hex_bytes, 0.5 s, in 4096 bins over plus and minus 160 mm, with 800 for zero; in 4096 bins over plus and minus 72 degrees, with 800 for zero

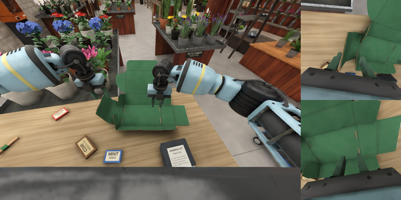R 35 437 335, -7 99 -8, 100 7 0, 32. L -247 380 345, 12 99 1, 99 -12 1, 55. Base. Head 0 50. Camera 548, 0 77 64, 100 0 0

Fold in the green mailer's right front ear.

3B1BA083B87688D7F3F788FCD6BAB48A975E7FB422800800800800800
